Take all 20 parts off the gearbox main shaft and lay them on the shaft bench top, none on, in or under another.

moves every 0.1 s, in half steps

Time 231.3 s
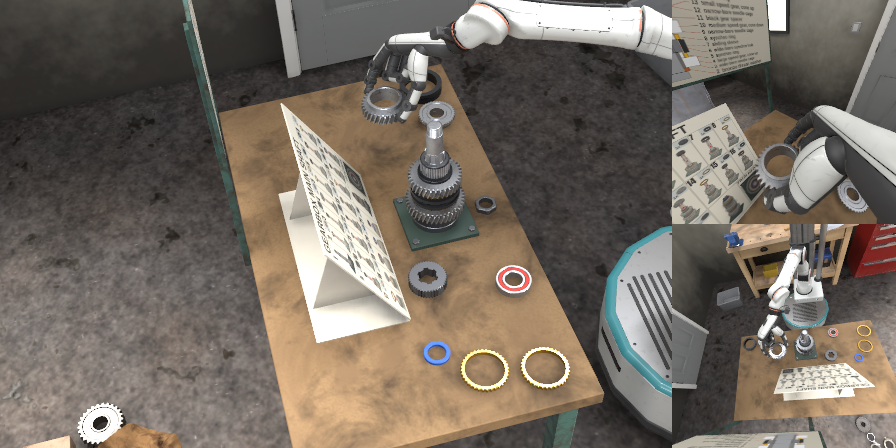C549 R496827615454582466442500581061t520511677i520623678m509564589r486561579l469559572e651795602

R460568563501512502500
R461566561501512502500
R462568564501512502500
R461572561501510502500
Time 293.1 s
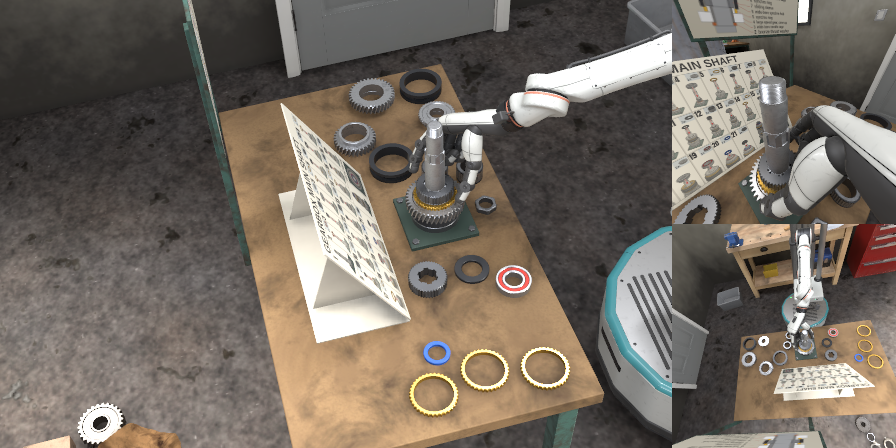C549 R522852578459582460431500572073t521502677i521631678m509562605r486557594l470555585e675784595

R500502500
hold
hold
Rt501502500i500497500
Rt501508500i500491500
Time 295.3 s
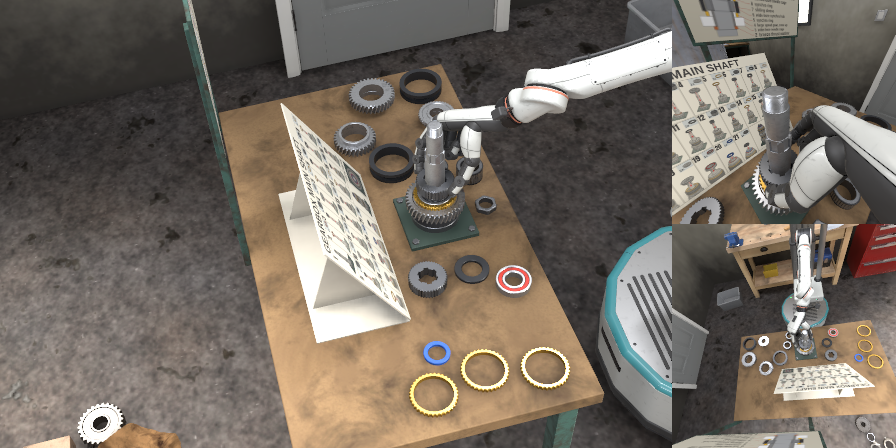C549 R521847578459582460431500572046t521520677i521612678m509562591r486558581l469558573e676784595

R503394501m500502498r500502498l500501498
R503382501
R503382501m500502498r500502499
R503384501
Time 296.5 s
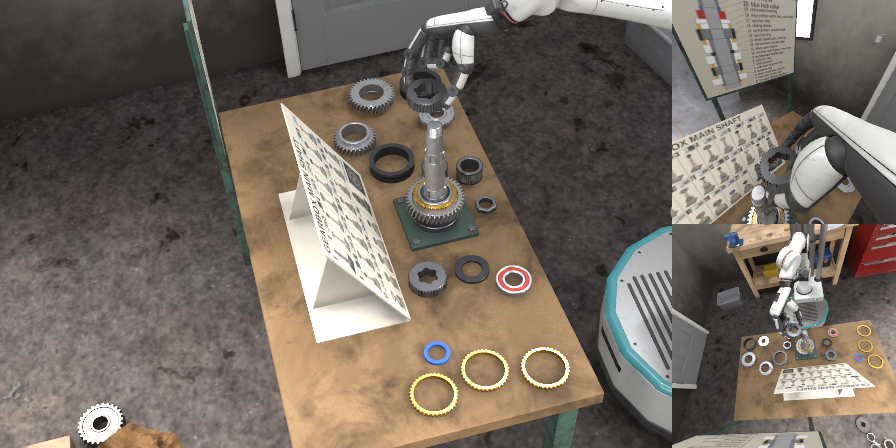C549 R517802594461582458427501568048t520519677i521612678m509565589r486561580l469559572e667787598

R482558590499492503500t505536493
R483568581501492502500
R484574579501492502500
R483576577501492502500
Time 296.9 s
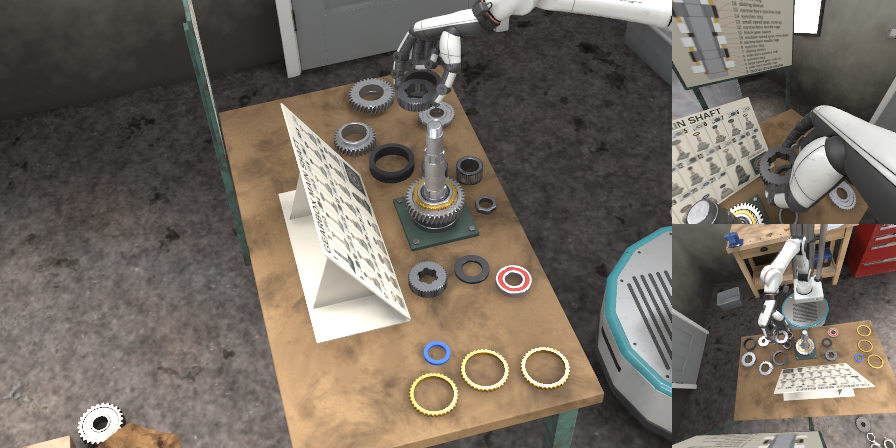C549 R513818612464582455422500563048t521519677i521612678m509565589r486561580l469559572e665788603

R484576574501490502500
R485576572500490500500
R484576574498492501500
R484574574499492503500
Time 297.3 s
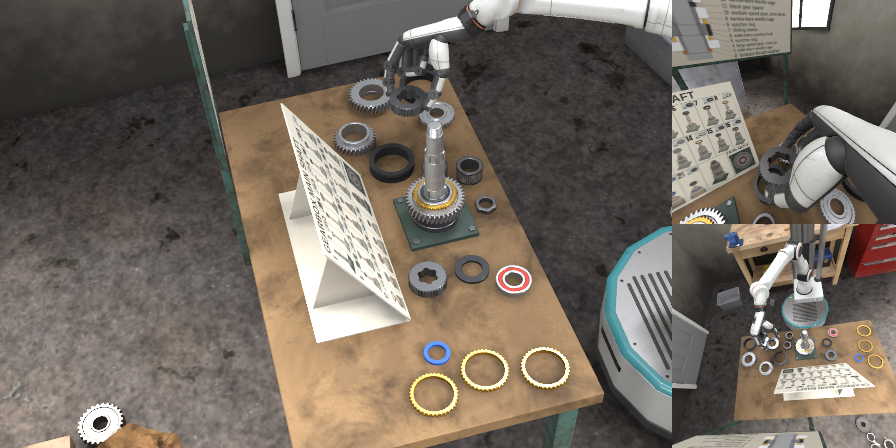C549 R509835628468582452417501556048t521519677i521612678m509565589r486561580l469559572e658792610

R485574572501492502500
R486578569500492500500
R487580565498492501500
R488586558501494502500
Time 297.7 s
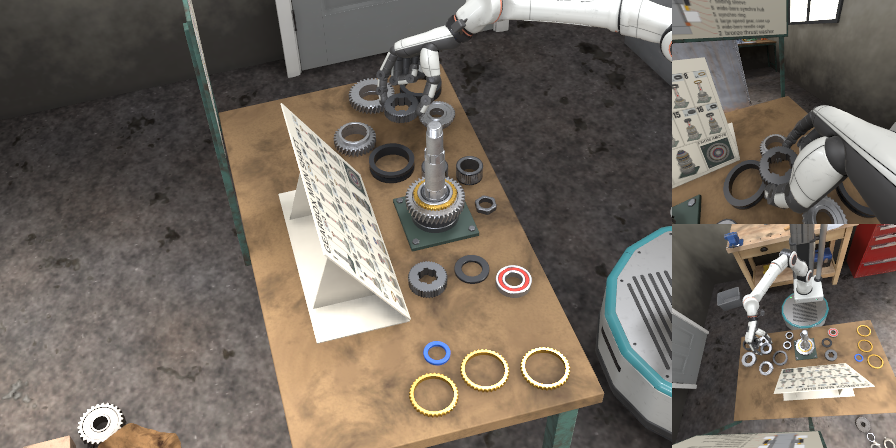C549 R505854642472582450414501550048t521519677i521612678m509565589r486561580l469559572e650799618

R490590543501496502500
R495584524
R500574511500500500500
R503548501501500502500
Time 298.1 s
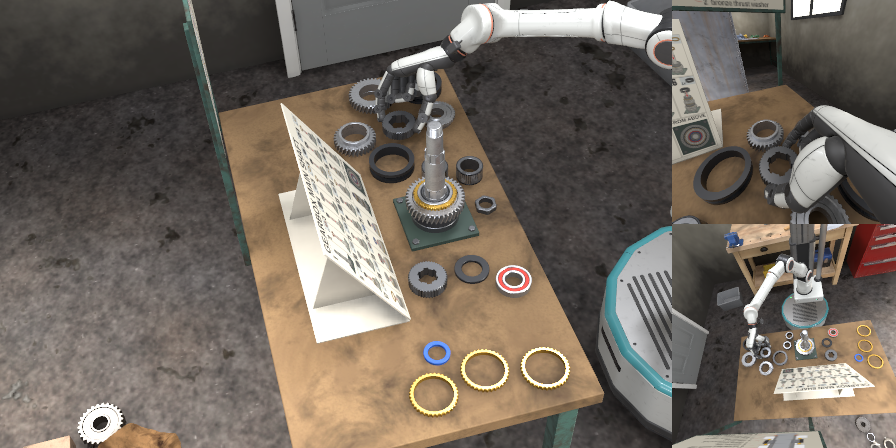C549 R504872647473582450413501549048t521519677i521612678m509565589r486561580l469559572e645804623

R504524498
R502504499
hold
hold
hold
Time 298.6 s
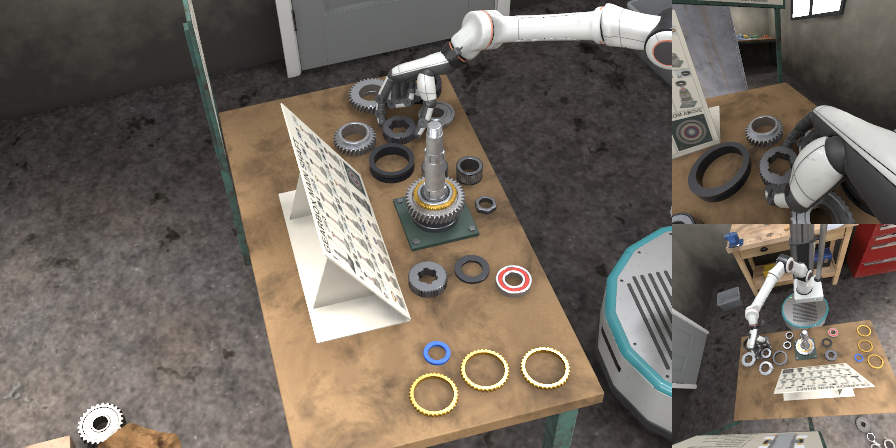C549 R504875647472582450413500549048t522519677i521612678m509565589r486561580l469559572e645804623

hold
R504494498
R503494497
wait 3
Rt502518498i502481498
Rt501500500i500499500
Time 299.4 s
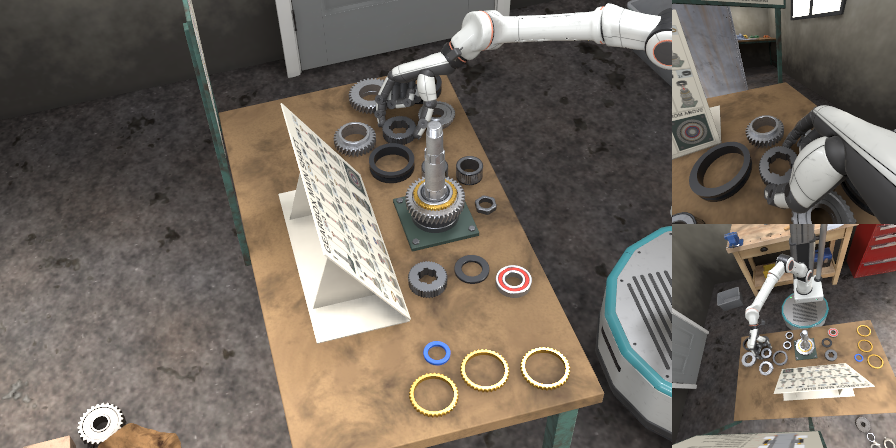C549 R504875647472582450413500549048t522519677i521613678m509565589r486561580l469559572e645804623

R502492499t500499500i500501500
R504488498t500499500i500501500
R505476496t500499500i500502500
R505462491t500498500i500502500
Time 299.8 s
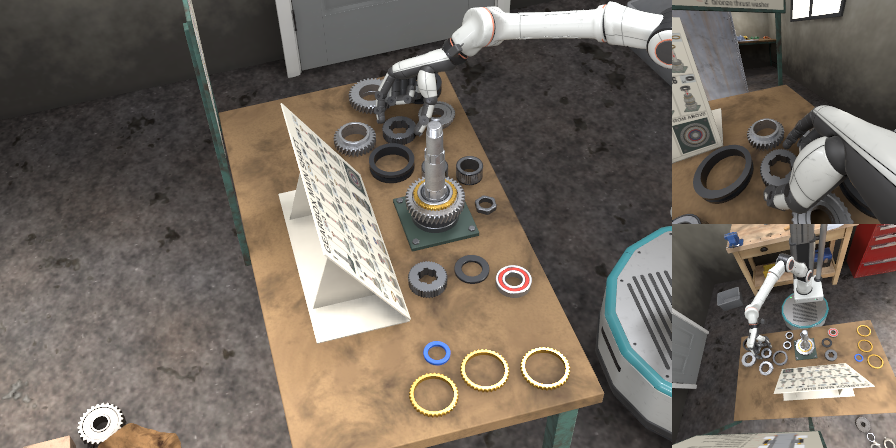C549 R504871647472582450413500549052t521517677i521615678m509565589r486561580l469559572e645803623

R511440471499502498500t500496500i500503500m500498506r500499502l501498504
R521426447499506498500t500498500m500497510r500497509l500498505
R530430424500510500500m500497511r500499507l501498508
R535450411502512499500t500501500m500500509r500499504l501498506
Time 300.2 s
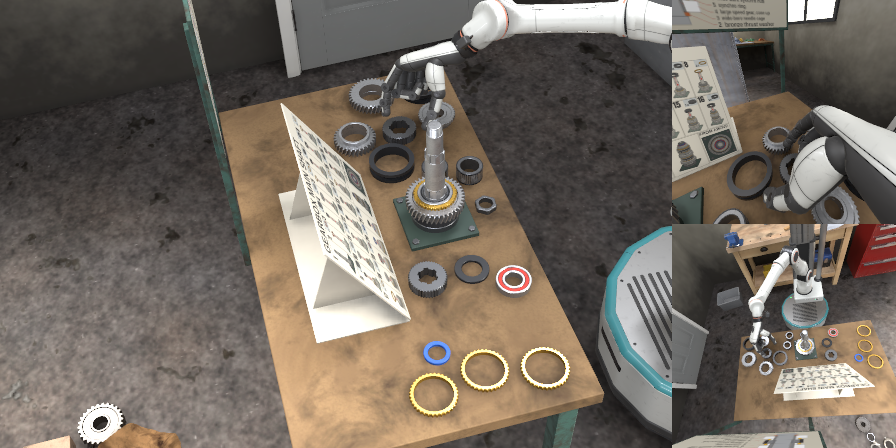C549 R509857634469581451416500554054t521514677i521618678m509561600r486559587l469557579e653796616

R538466401502512499500m500501506r500500503l500500504
R539472398500514500500m500501504l500500502
R539476398499514498500r500500503l500500503
R538474396501514497500r500500503
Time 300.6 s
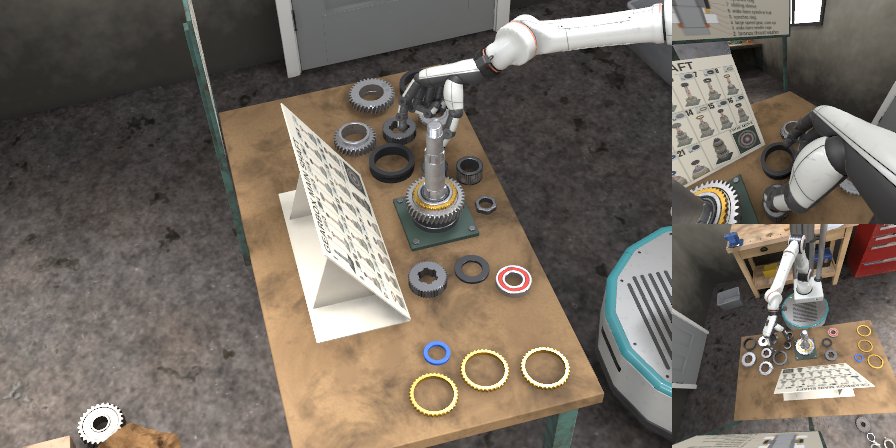C549 R517851613463582455422500563054t521515677i521618678m509562605r486558591l469556583e667787605

R538474396501514497500r500500503
R537478399499514498500r500499502l501500501
R529490400499512498500r500499502
R518502401501508497500
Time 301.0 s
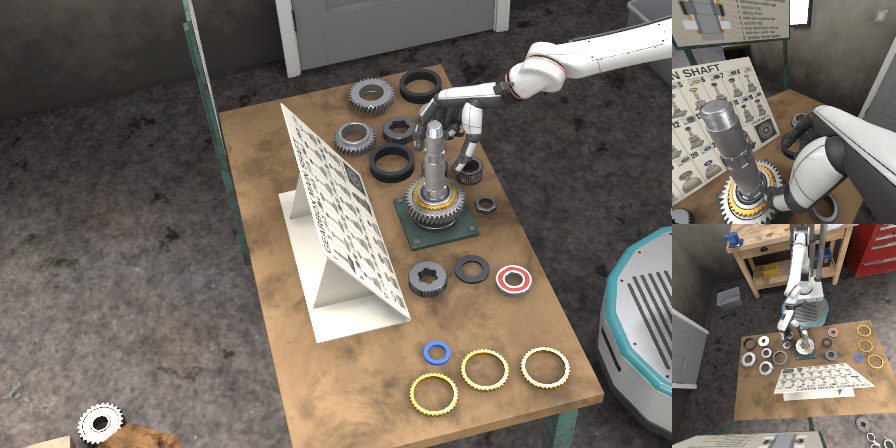C549 R524848591459582459429500571054t521515677i521618678m509562605r486557594l470556584e678783598

R503522416501504497500
R490536432499502498500
R484536459
R489524479
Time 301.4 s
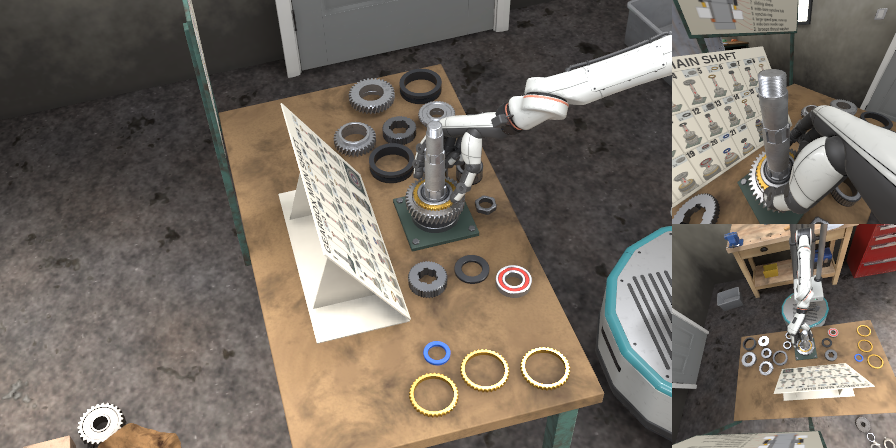C549 R522854579459582461431500572054t521515677i521618678m509562605r486557594l470556584e675784595

R495512493
hold
hold
hold
hold
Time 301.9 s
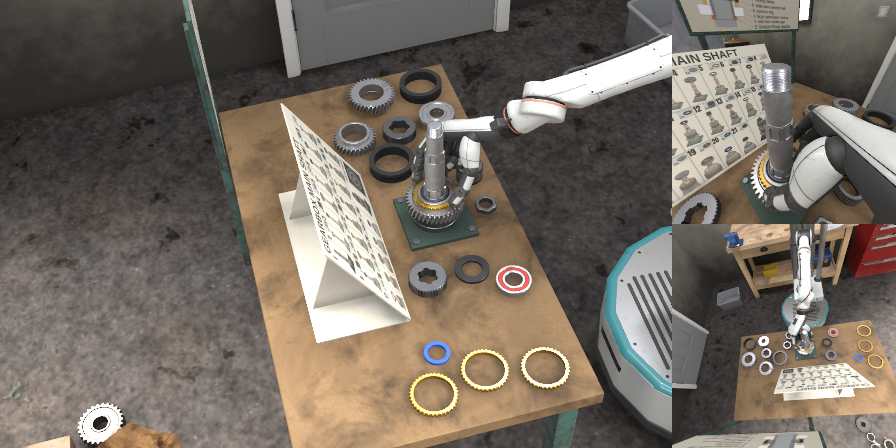C549 R521856578459582460430500572054t521515677i521618678m509562605r486557594l470556584e674785594

hold
R502498504
R502498506
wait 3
R502500499t500506500i500494500
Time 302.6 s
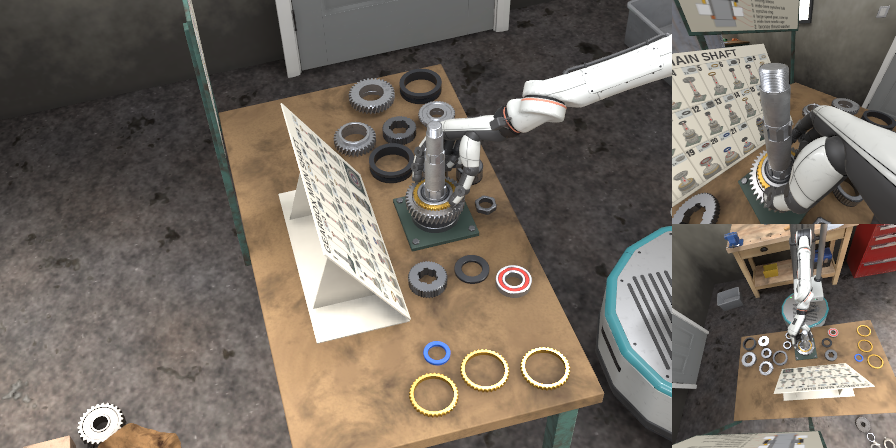C549 R521856578459582460430500572054t521515677i521618678m509562605r486557594l470556584e674785594

Rt500511500i500489500
R502500499t500512500i500488500
Rt500511500i501489500
Rt500503499i501495499r500500499
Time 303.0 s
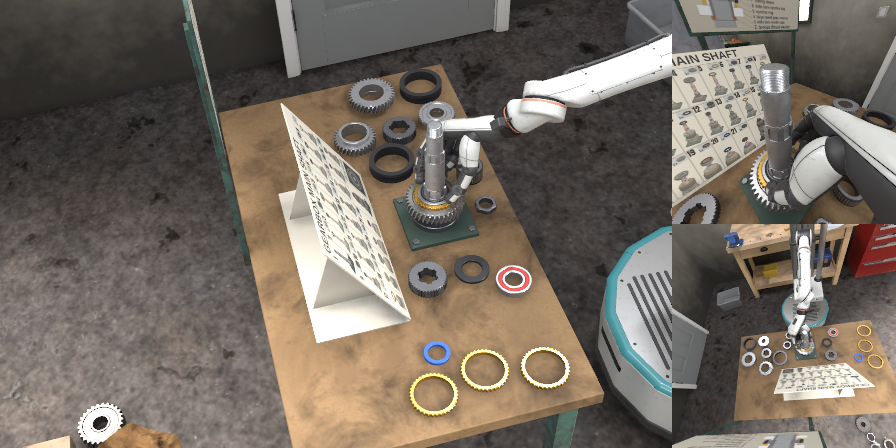C549 R521856578459582460430500572041t522524677i521609678m509562605r486557594l470556584e674785594

Rt501515497i502484497m500500496r500500496l500500497
Rt501526494i503473494l501500496
Rt501529494i503471494m500500495r500500496
Rm500500496r500500496l501501496
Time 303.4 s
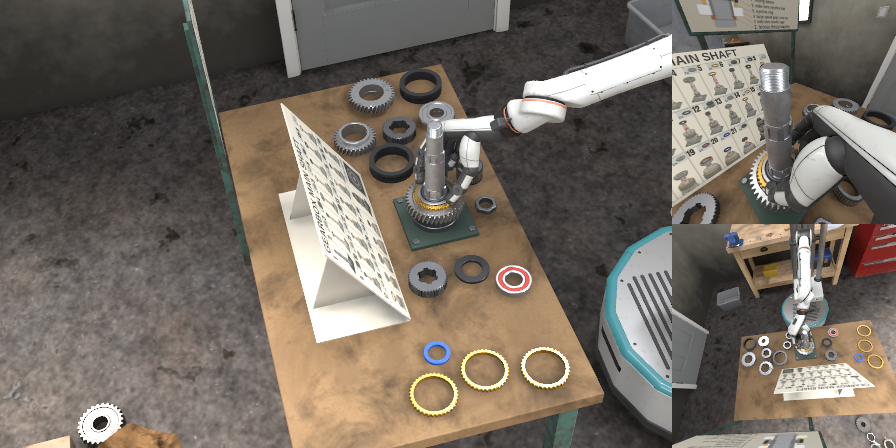C549 R521856578459582460430500572041t522523677i522608678m509562600r486557589l470556581e674785594

Rm500500496r500500496
Rm500500496r500501496l501501497
Rm500500496r500501496l500501497
Rm500500496r499501496l500501497
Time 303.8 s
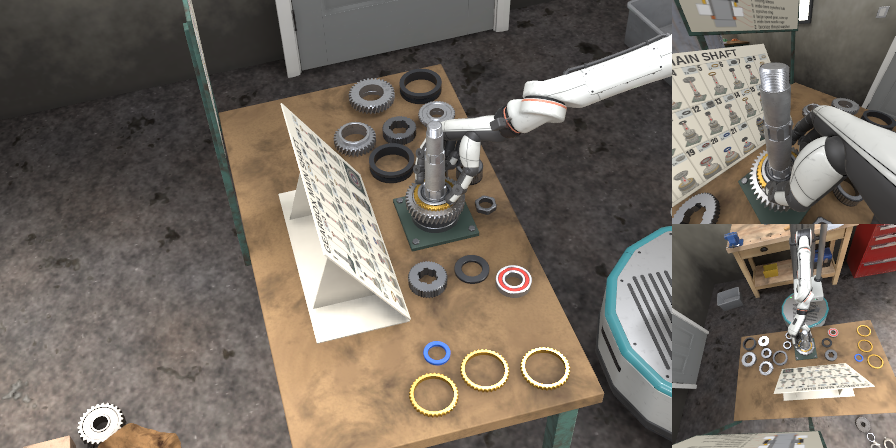C549 R521856578459582460430500572041t522523677i522608678m509562595r487558584l470558576e674785594

Rm500500496r499501496l500501497
Rm500500496l500501497
hold
Rm500502498r500502498l500501498
R500498500
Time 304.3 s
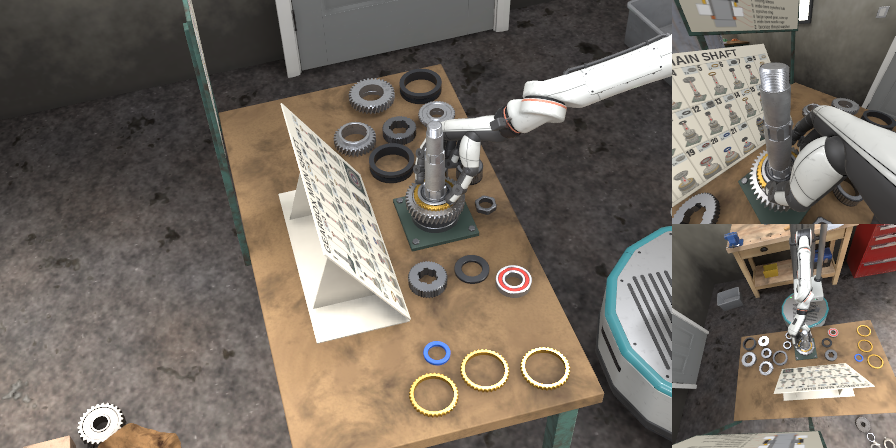C549 R521856578459582460430500572041t522523677i522608678m509563590r486559581l469559573e674785594

R500494500
R502490499r499502499
R503486501
R503484501
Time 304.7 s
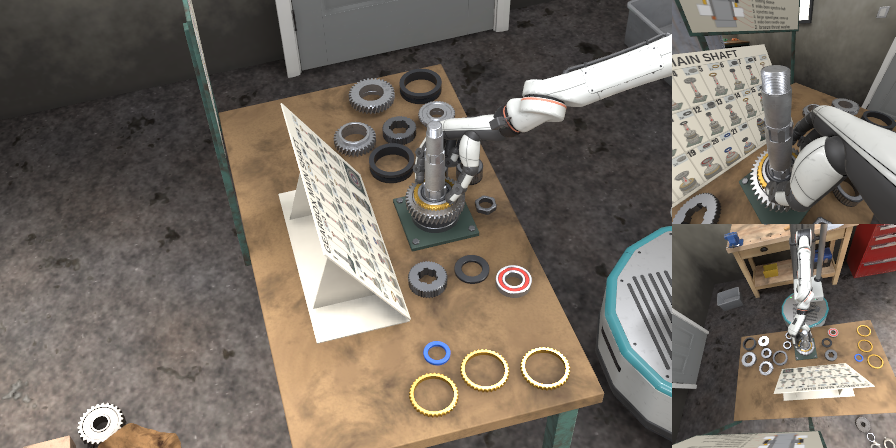C549 R521855578459582460430500572042t521524676i522609678m509564589r486561579l469560572e674785594

R503482501
R502478499
R502474499
R503472501
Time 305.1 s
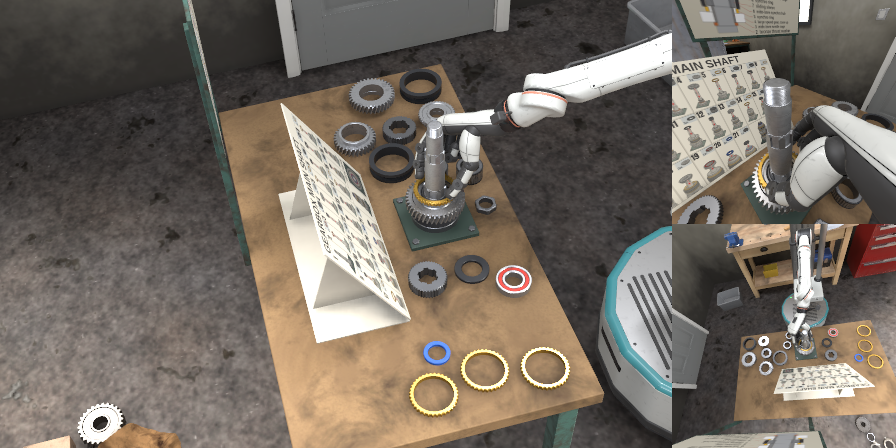C549 R521851578459582460430500572042t521523676i522609678m509564589r485561579l469560572e675784594

R503472501
R501462502
R501452502
R503436501
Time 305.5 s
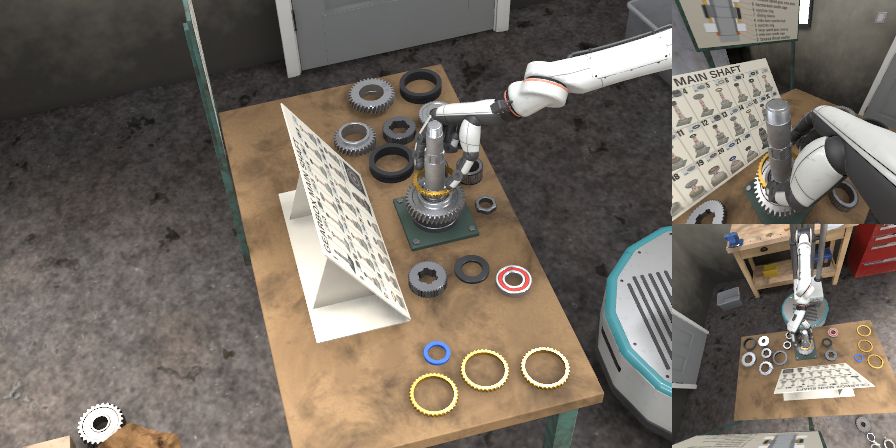C549 R521845578459582460430500572042t521523676i522609678m509564589r485561579l469560572e676784595

R503424501
R503410501
R503402501
R503394501
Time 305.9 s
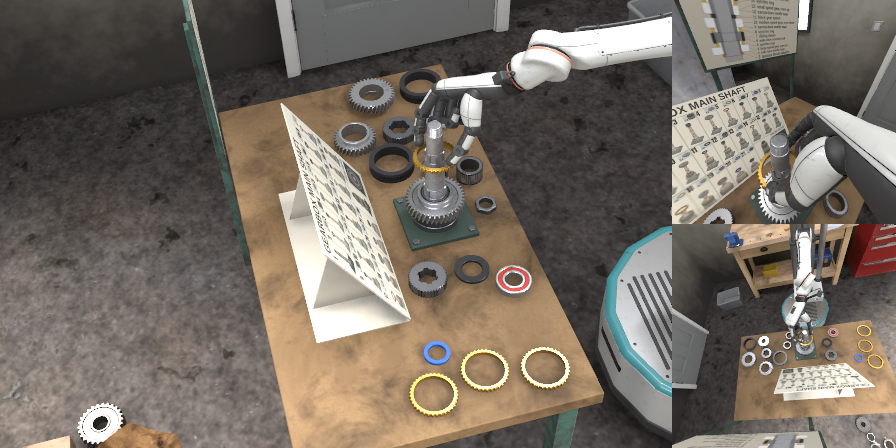C549 R521825578459582460431500572042t521523676i522609678m509564589r485561579l469560572e676784595

R503388501
R503394501
R502402506
R506432524
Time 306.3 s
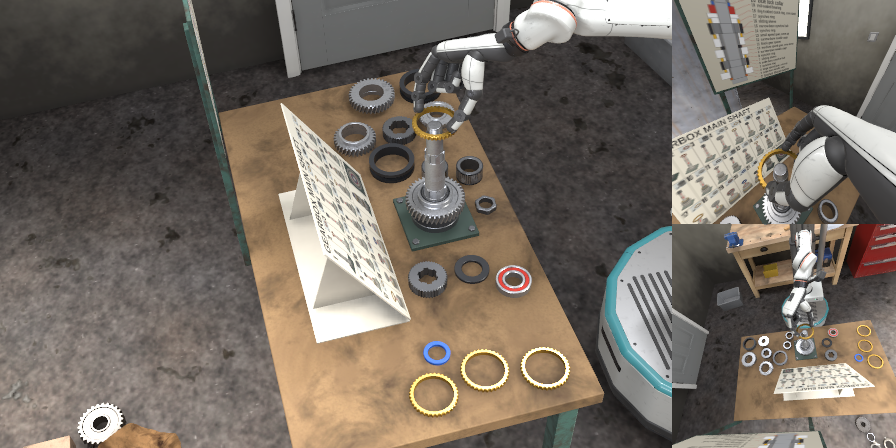C549 R521802578459582460431500572042t521523676i522608678m509564589r485561579l469560572e671786594

R511462545499496503500
R518498571499494503500
R522526586498494501500
R519554585500494500500
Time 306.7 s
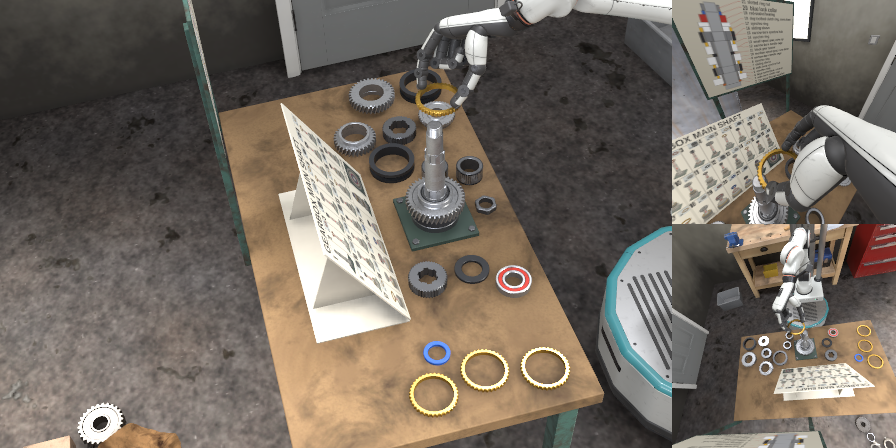C549 R524801592460582459428500569042t521523676i522608678m509564589r485561579l469560572e674784598

R519574579500494500500
R517584569500494500500
R516586563500494500500
R515590561500492500500
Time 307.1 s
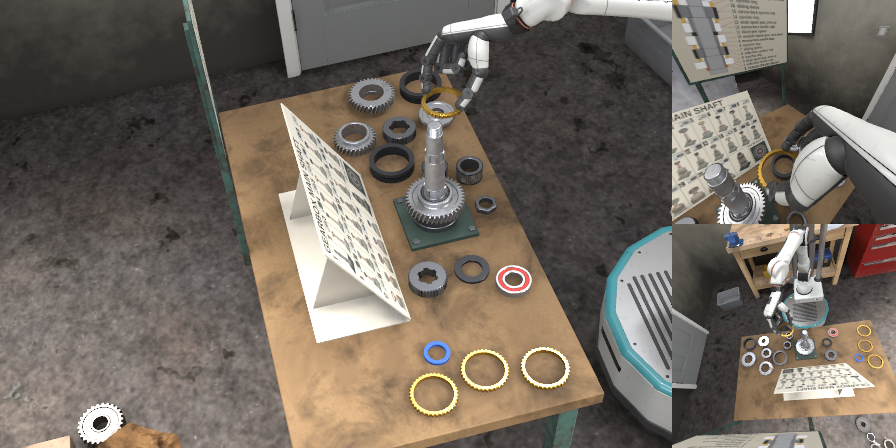C549 R527819608463582456424501565042t521523676i522608678m509564589r485561579l469560572e680783600

R515590559501492502500
R515590559501494502500
R515592559502494499500
R514592557502494499500
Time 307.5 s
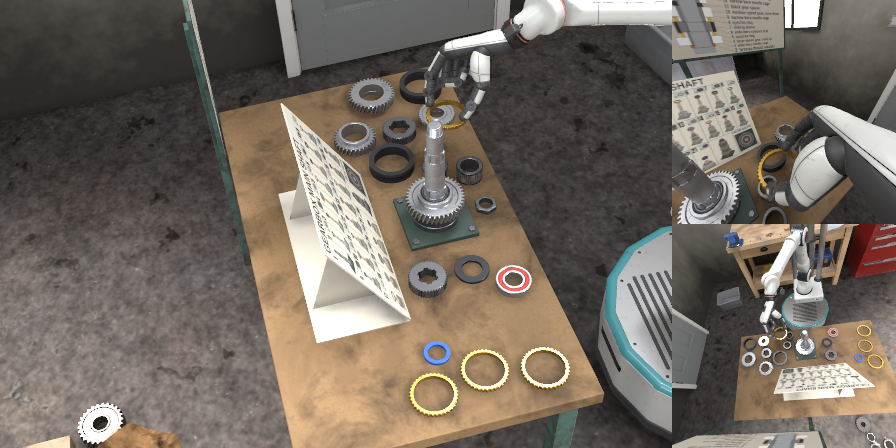C549 R530839620465582454420500561042t521523676i522608678m509564589r485561579l469560572e680783603

R514594553500494500500
R512596543500496500500
R510600537500496500500
R505592522
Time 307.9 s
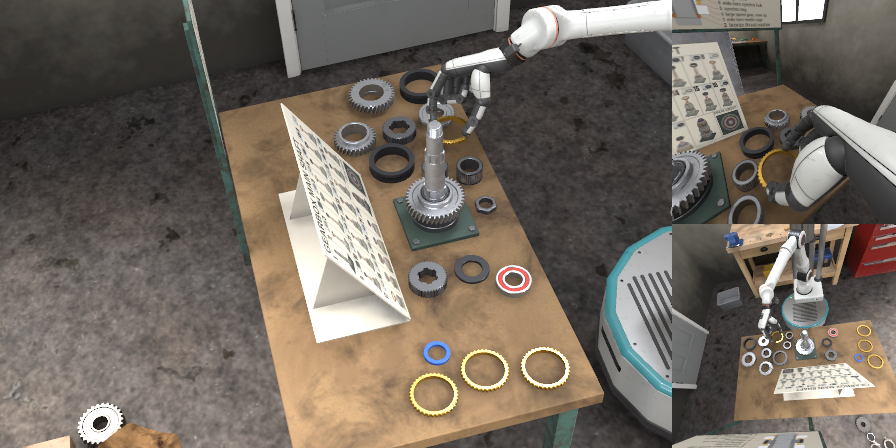C549 R532861630467582453418500557042t521523676i522608678m509564589r485561579l469560572e675785607

R505578511
R504552500
R502528499
R502508499
